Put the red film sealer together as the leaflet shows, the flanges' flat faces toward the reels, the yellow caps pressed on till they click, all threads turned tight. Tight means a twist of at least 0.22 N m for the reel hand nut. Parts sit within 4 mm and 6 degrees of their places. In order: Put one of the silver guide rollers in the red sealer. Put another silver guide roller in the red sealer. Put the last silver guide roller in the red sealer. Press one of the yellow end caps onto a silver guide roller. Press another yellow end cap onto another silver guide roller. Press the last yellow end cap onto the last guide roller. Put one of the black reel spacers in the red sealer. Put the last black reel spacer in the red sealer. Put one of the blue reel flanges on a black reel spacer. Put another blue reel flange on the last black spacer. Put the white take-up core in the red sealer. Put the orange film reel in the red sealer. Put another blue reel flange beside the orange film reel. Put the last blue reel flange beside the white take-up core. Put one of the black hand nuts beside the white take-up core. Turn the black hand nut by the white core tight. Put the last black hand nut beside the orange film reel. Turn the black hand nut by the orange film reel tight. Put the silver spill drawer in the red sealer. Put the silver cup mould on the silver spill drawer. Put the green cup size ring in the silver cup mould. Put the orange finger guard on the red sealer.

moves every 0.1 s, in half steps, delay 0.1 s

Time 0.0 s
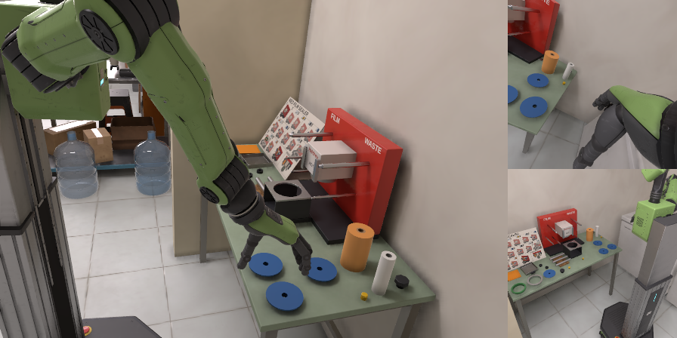C526 R517620392500600500599500514096t515488623i521606624m504606625r487607622e463509365

hold
R498500495501502498500
R494502484502508496500
R487504470504514491500
R480506456506522487500
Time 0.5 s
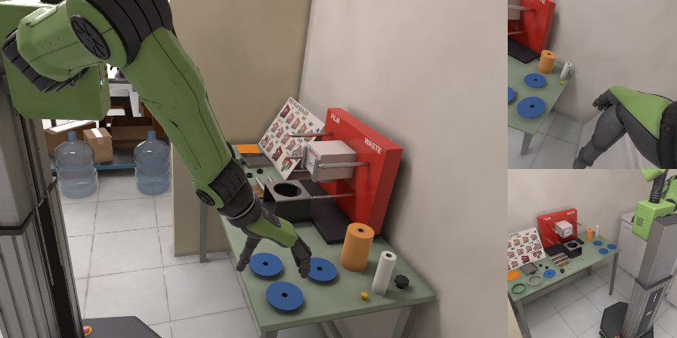C526 R516620389503600501600496508096t515488623i521606624m504606625r487607622e459512360

R470512440507532484500
R458520428506540481500
R444530431507546484500
R437538441508548488500
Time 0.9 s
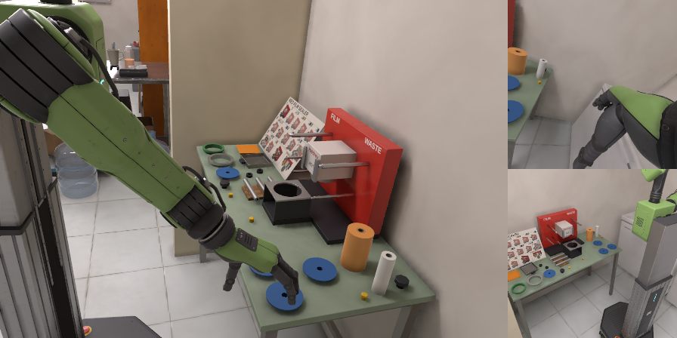C526 R507625374517598504596484479096t515488623i521606624m504606625r487607622e436529343

R432546452509550491500
R426556464509554495500e367640488
R422566474508554501500e380640514
R425570477508554506500
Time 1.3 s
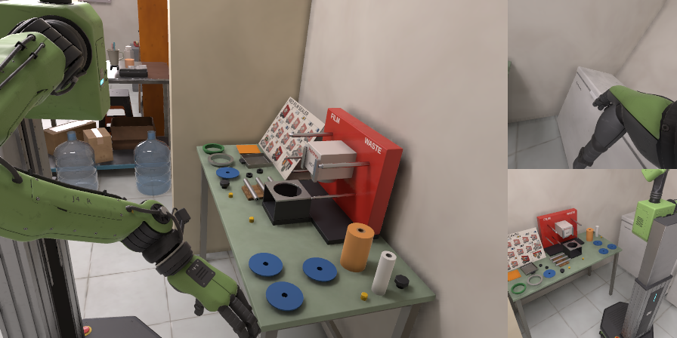C526 R492637366522598502580483442096t515488623i521606624m504606625r487607622e409558341

R437564474507548508500
R455552464501538507500
R474534464498526505500
R489514480
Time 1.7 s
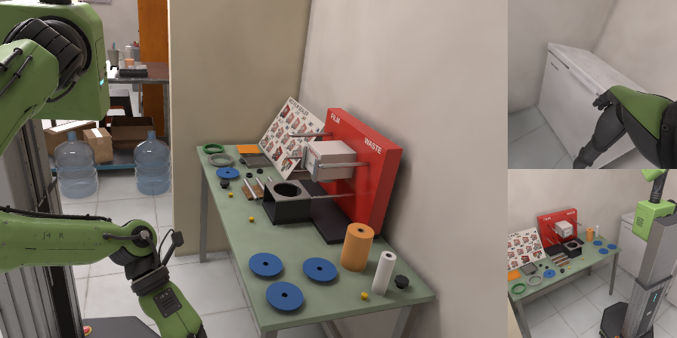C526 R481648359517598499560489421096t515488623i521606624m504606625r487607622e398573347

hold
hold
hold
R501500503500500500500
hold
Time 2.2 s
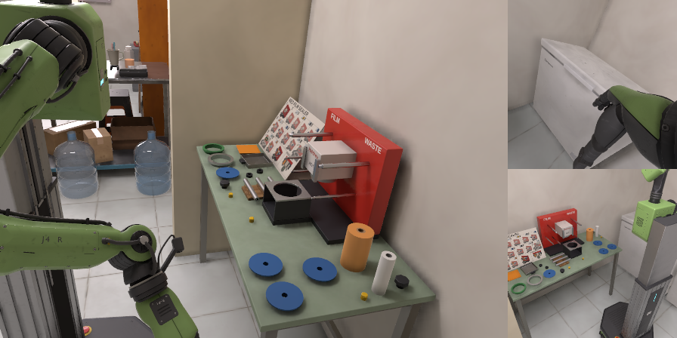C526 R481648358517599499560488421096t515488623i521606624m504606625r487607622e398573347

R500500500i499500500m500495500r500499500
Ri497500500m500471496r500482501
Ri496500500m501447477r501452490
Ri495500500m502449460r502439461
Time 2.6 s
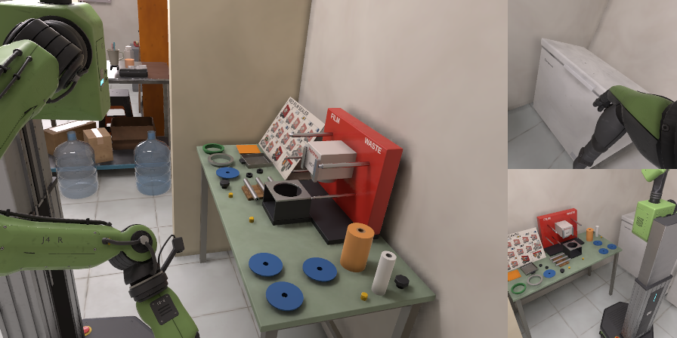C526 R481648358517599499560489421092t515488623i519606624m504585623r488593623e398573347

Rm502471457r502459450
Rm501491473r502485464
Rm500499490r501498482
Rm500500497r500500492
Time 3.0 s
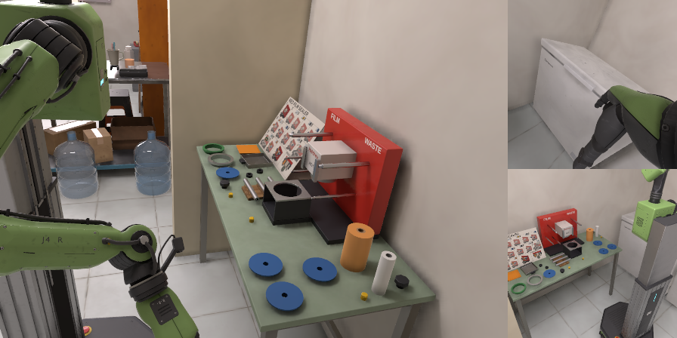C526 R481648358517599499560489421072t515488623i515605624m506544576r490540572e398573347

hold
hold
hold
B499500504
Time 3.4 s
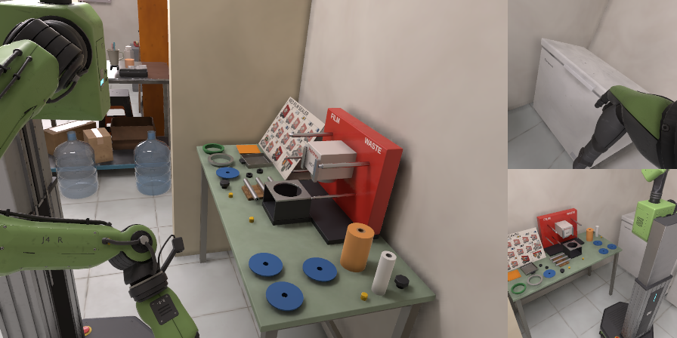C526 R481648358517599499560489421072t515488623i515605624m506544574r490540566e398573347

B496500511
B493500521
B490500530
R499500502 B488500539
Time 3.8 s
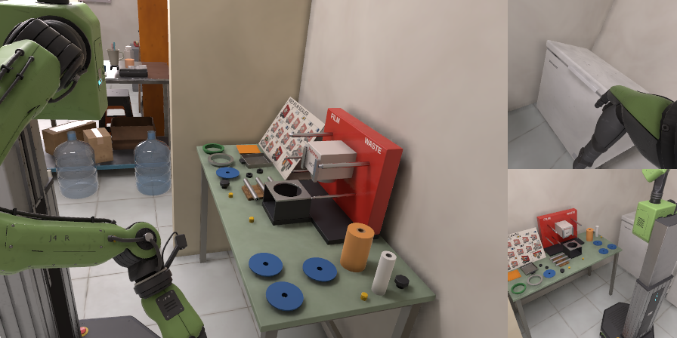C526 R484648363517599500564489424072t515488623i515605624m506544574r490540566e401573347

R501500503 B485499548
B482499555
B480499561
B479499566
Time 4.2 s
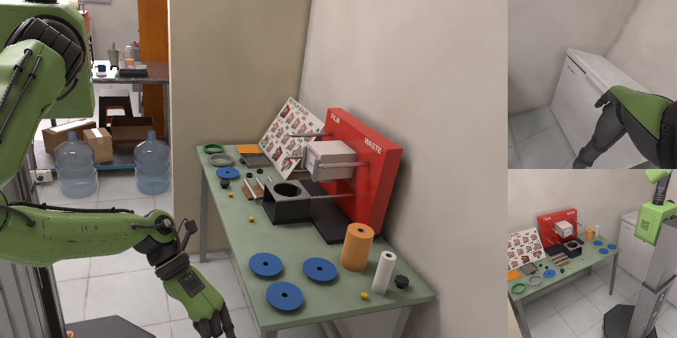C526 R492648379517599502575489435072t515488623i515605624m506544574r490540566e412574350

B477498573
R502500501 B475498577
B474498578
B474498579
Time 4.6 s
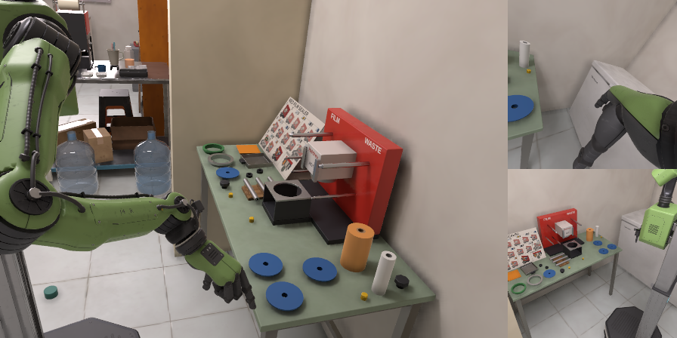C526 R498648404516599506588489454072t515488623i515605624m506544574r490540566e427574357

B474498581
R499498502 B474498580
B475498579
R500500500 B476498576
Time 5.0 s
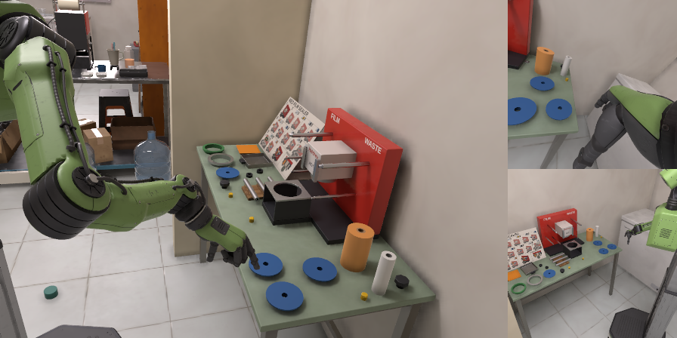C526 R497648431514599510597489477072t515488623i515605624m506544574r490540566e440574368

B476498572
B478498567
B480498562
B482499555
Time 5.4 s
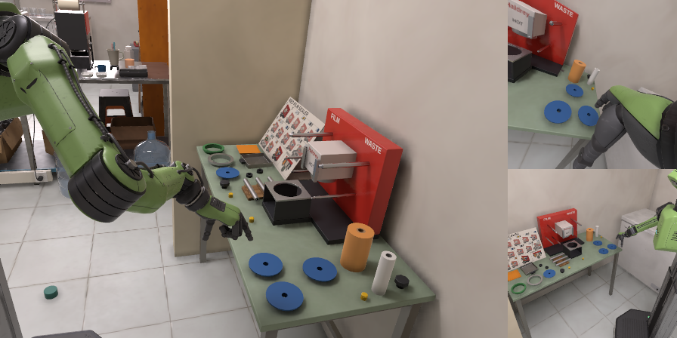C526 R492648453512599513599489498072t515488623i515605624m506544574r490540566e449574380

B484499547
R501500498 B487499540
B490499532
B493499523
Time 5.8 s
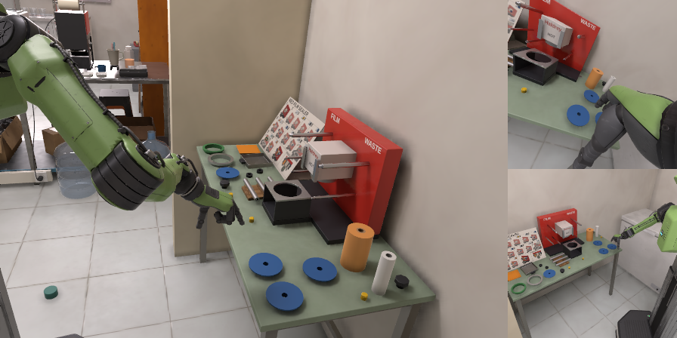C526 R487648465510599514599488510072t515488623i515605624m506544574r490540566e453573387

R500500500 B496499513
R501500498 B500499506
B507499503
B516499504
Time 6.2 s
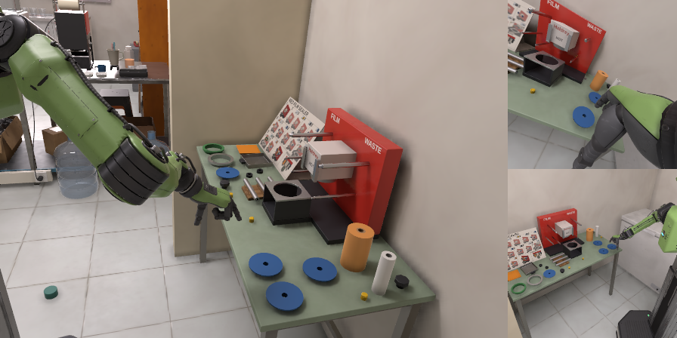C526 R486648467510599514599488512072t515488623i515605624m506544574r490540566e454573389

B526500508
B536500514
B545500516
B552501516
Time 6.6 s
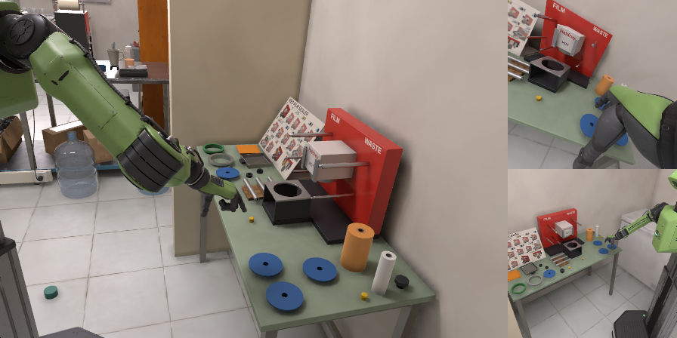C526 R491648484509598515598488515072t515488623i515605624m506544574r490540566e461573406

B558501519
B562501519
B566501519
B568502519
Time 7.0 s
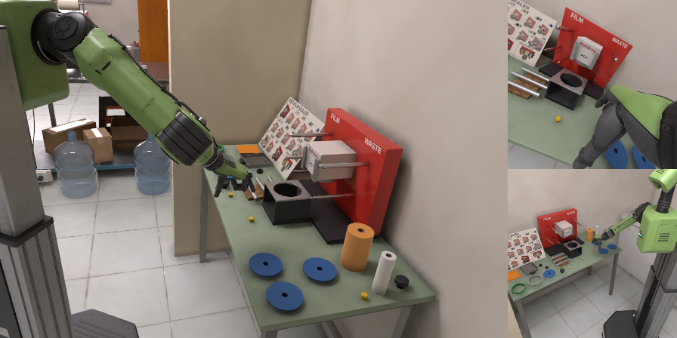C526 R498648516509599515597489519072t515488623i515605624m506544574r490540566e472573436

R498500504 B569502519
R499500502 B567502518
B564502516
B558501514
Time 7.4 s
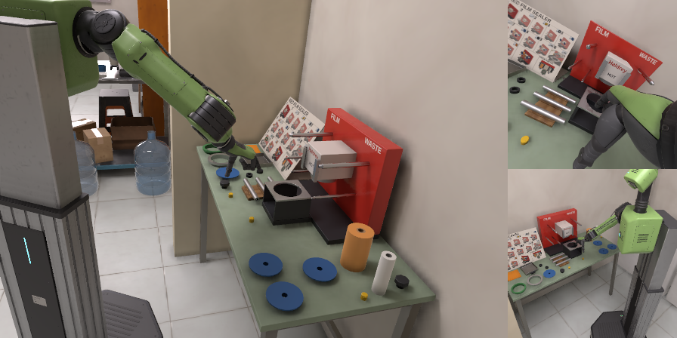C526 R503648552508599515596489525072t515488623i515605624m506544574r490540566e482573471

B553501512
B546501511
B538501509
B529501506
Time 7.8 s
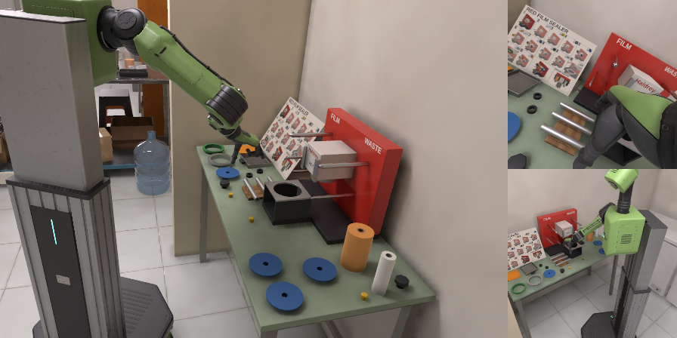C526 R506649577507599515595489528072t515488623i515605624m506544574r490540566e488573494

B519501503
hold
hold
hold
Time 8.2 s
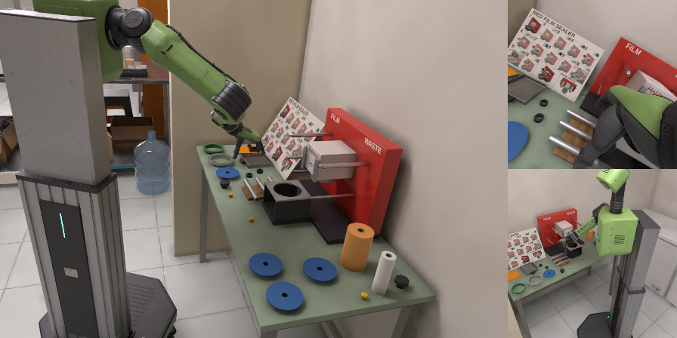C526 R507649583507599515595489529072t515488623i515605624m506544574r490540566e489573500

hold
hold
B500500500
R500502500
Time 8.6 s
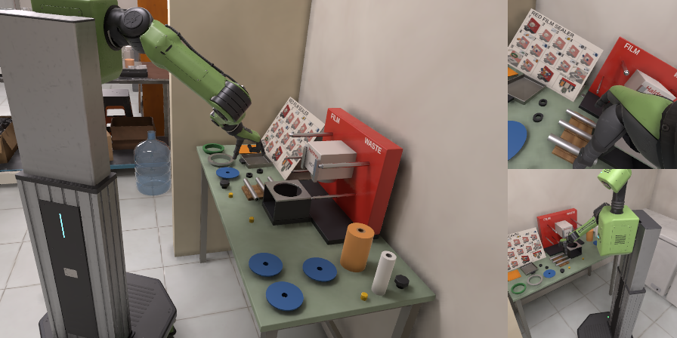C526 R507648582507599515595489529072t515488623i515605624m506544574r490540566e489573500

R499510497e500512500
R498524499e502526501
R500536500e502534501
R500534500e502532501
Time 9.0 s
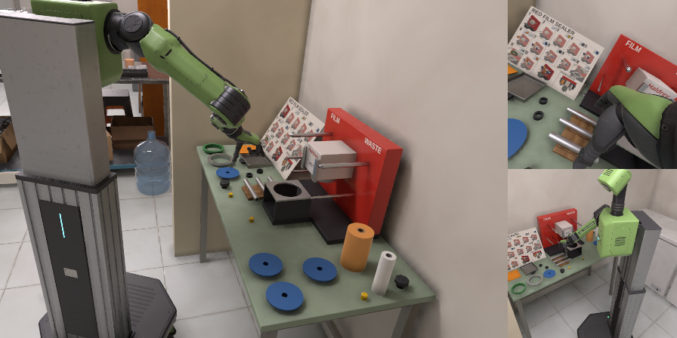C526 R507653582507599516595489529072t515488623i515605624m506544574r490540566e489578500

R500520500e500520500
hold
hold
hold
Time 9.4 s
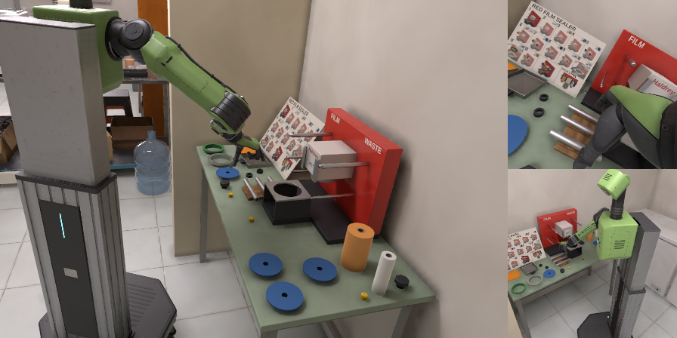C526 R507656582507599516595489529072t515488623i515605624m506544574r490540566e489580500

hold
hold
R505514489490504498500t500505502i500489502
R513530477480506495500t500512501i500482498
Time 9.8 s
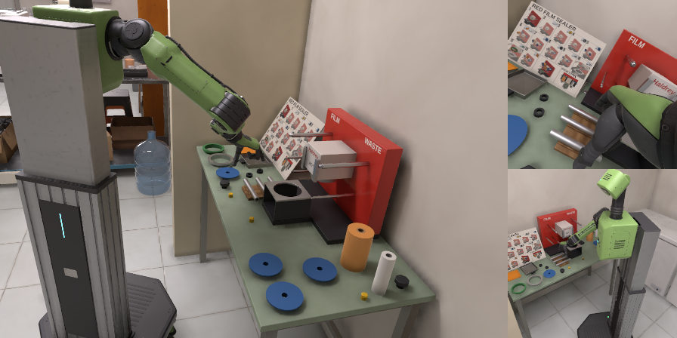C526 R508657581508599513595489528069t515489623i515602624m506544574r490540566e487583499

R520548476476506496500t500511501i500485496
R527560479474502499500t500510499i500488487
R524562487478500501500t500510493i501489485
R515552491481498503500t500512486i502490489
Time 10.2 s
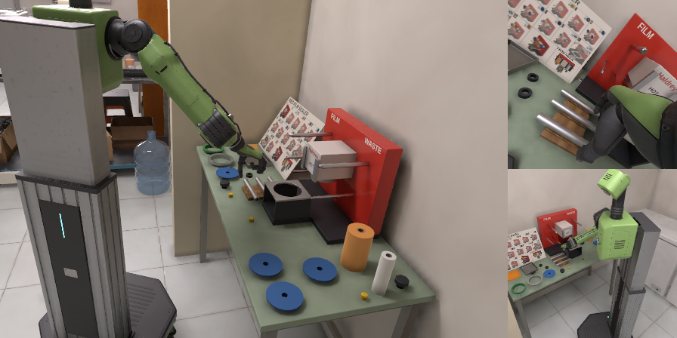C526 R512669575509599494596493527042t515505623i515580612m506544574r490540566e478596501

R507534494488498503500t500511484i501491495
R503518497493498501500t501511489i500497499
Rt500506497
R500502500t500504500i501495499m500500499r500500499
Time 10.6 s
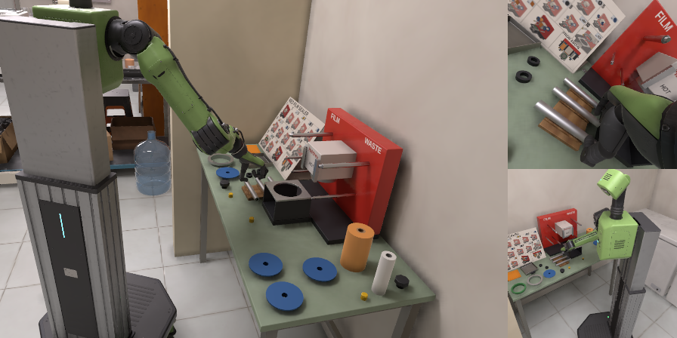C526 R513674575508599488596496529025t516519607i517573607m506544574r490540566e475601504

Rt500501499i500497500m500499500r500499500
Rt501504498r500499500
Rt501503499
Rt500505498i501494498m500500498r500501498
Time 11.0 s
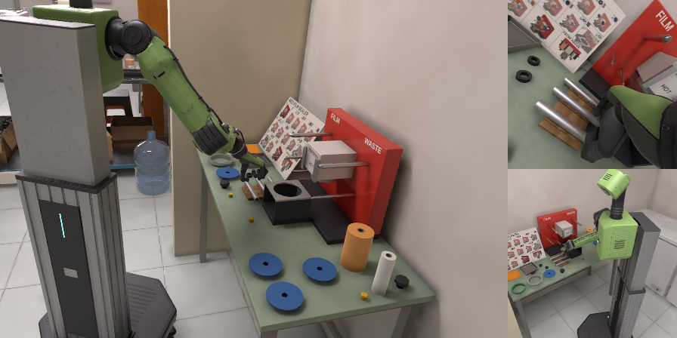C526 R513675575508599488596496529019t517522606i517570607m506543574r490540566e475601504

Rt500501500i500501500m500501500r500501500
hold
Ri499503501
hold
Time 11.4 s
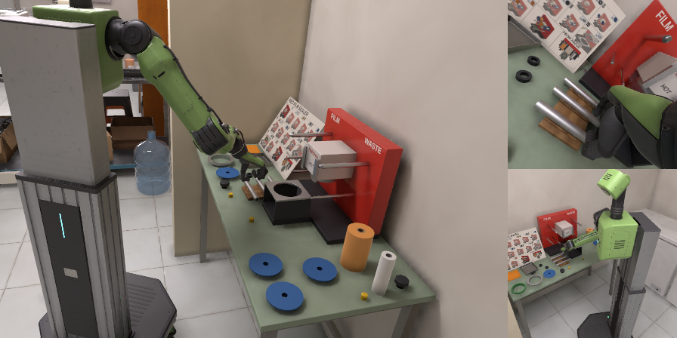C526 R513675575508599488596496529018t517524606i517570607m506544574r490541566e475601504

hold
R499520506503500503500
R500542511506498507500
R498546510507498508500
R498538505510500507500
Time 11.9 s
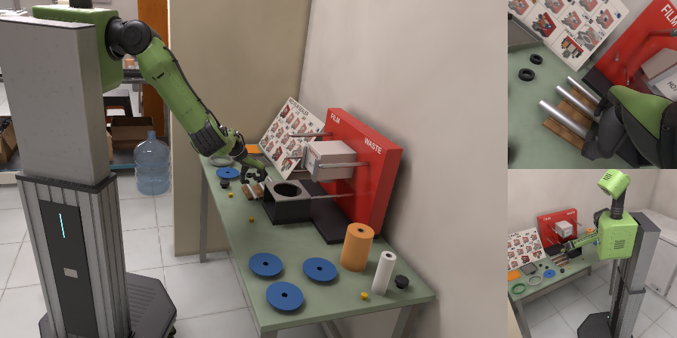C526 R513680576505599491595498530019t517523606i517570608m506544574r490541566e472605505

R499532502511500505500
R500526500511500505500
R500520500509500504500
R500516500507498503500
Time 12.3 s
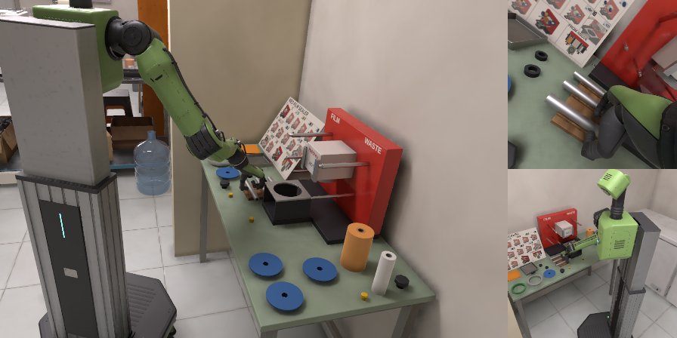C526 R513687577501600498595500530019t517523606i517570608m506544574r490541566e470606505

hold
hold
hold
Rt501504500i501496500
Rt501505500i501495500
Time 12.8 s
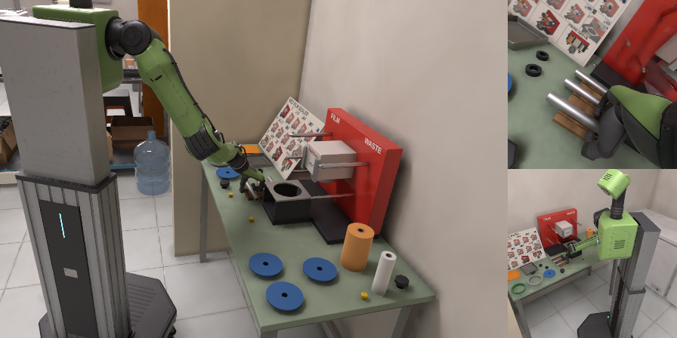C526 R513689577500600501595500531018t517524606i517570608m506544574r490541566e470606505

Ri501495500
Ri500495500
Rt500501500i500495500
Rt500502500i500495500
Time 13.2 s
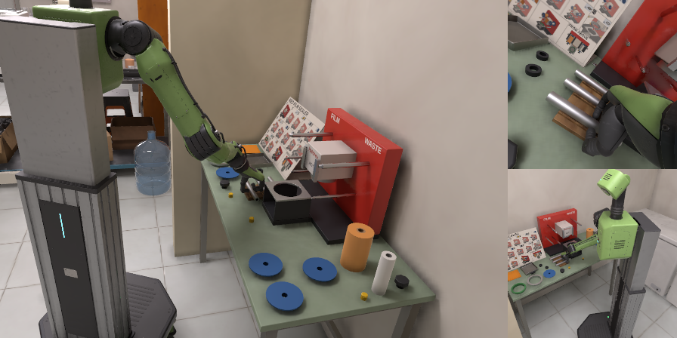C526 R513689577500600501595500531010t518529606i518563608m506544574r490541566e470606505

Rt500503500i501495500
Rt500504500i500497500
Rt500501499i500498499
Rt500504497i501494496m500500498r500500498
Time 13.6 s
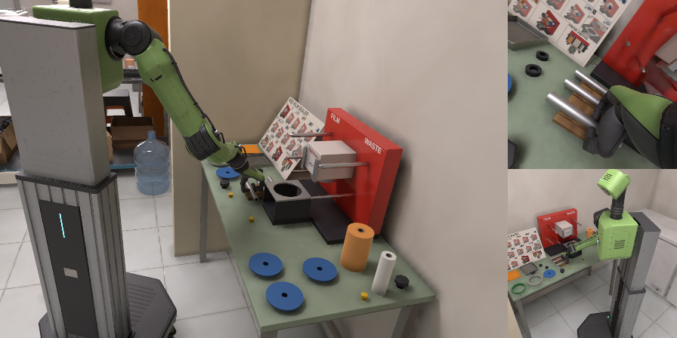C526 R513689577500600501595500531007t517530607i518561609m506544574r490541566e470606505

Rt501508496i502491495m500500497r500500497
Rt501509496i502490495m500500497r500500497
Rm500500497r500500497
Rm500500497r500500497
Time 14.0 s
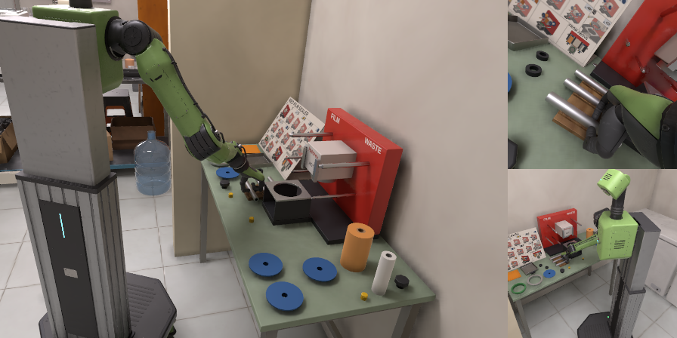C526 R513689577500600501595500530006t518531607i518561608m506544571r490541563e470606505

Rm500500497r500500497
hold
Ri502490494m500500497r500501497
hold
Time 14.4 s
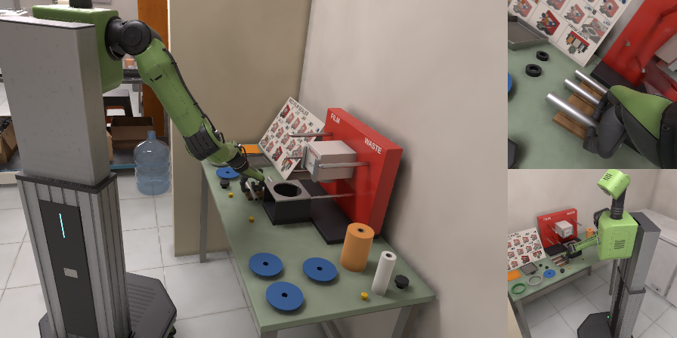C526 R513689577500600501595500531006t518531607i518561608m506544567r490541559e470606505

R500492500500502500500m500500497r500501498
R500480500501502498500
R498462499502502496500t500509495m500501498r500501499
R494452495502504496500
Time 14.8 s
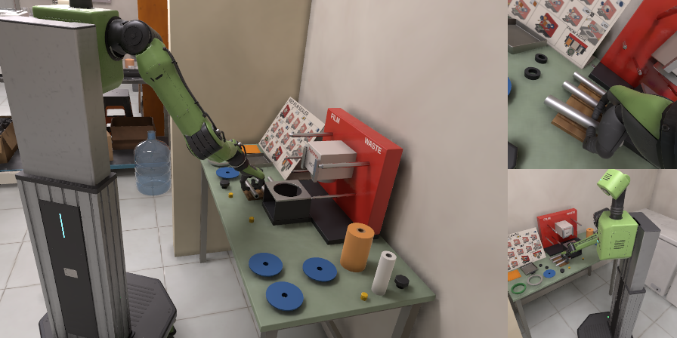C526 R513684577501600501596499529006t518531607i519561608m506544564r490542557e472604503

R478458486500520500500
R467474476500538504500
R471488476502550505500
R481498483500554504500
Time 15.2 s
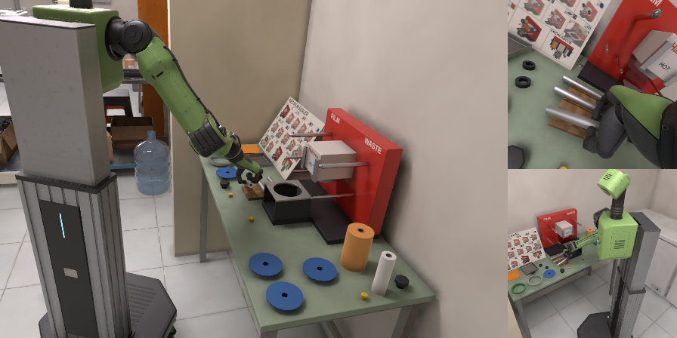C526 R507678573500600503600499505007t518531607i519561608m506545563r490543556e472602501

R490500493499554502500
R496494498498552499500
R501488503499544497500
R503488503499534497500
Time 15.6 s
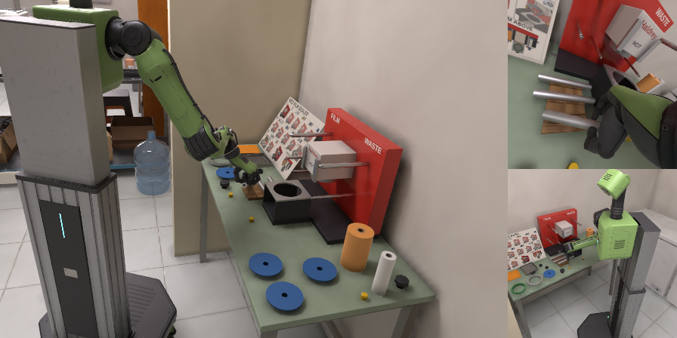C526 R506677572501600502595500467007t517531607i519561608m506545563r490543556e469608508

R503492503498518499500
hold
hold
R500498500500500500500
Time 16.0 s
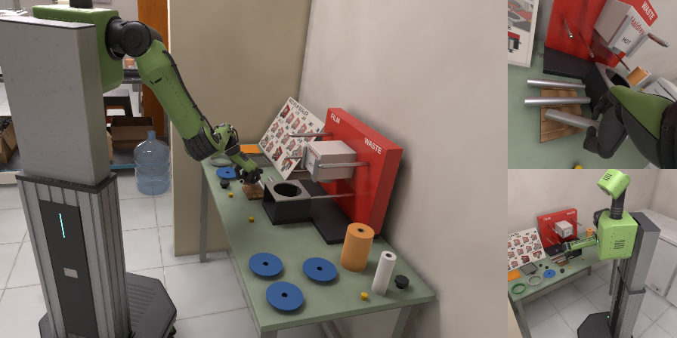C526 R507676572502600501592499460006t518531607i519560608m506545563r490543556e468610511

R500488500e501490498
R500474500e501474498
R500460500e501460498
R501450498e503454499
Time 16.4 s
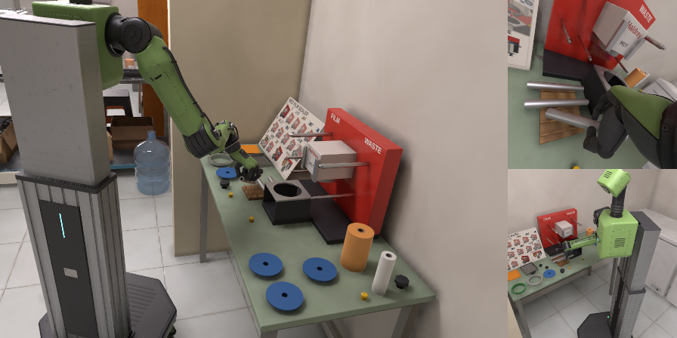C526 R507671572502600501591499460006t518531607i519560608m506545563r490543556e468605511

R500442500e503452497
R500446500e503454497
R501452498e501456498
R501460498e498458499
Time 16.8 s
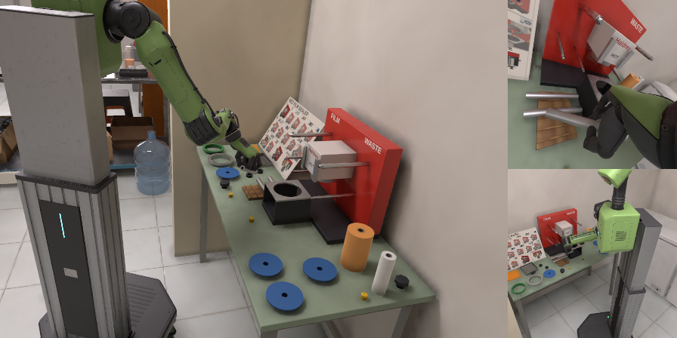C526 R507659572503600501592498460006t518532607i519560607m506545563r490543556e469594510

R498472499t502508495i501491496m500500499e496464500
R498488499
hold
hold
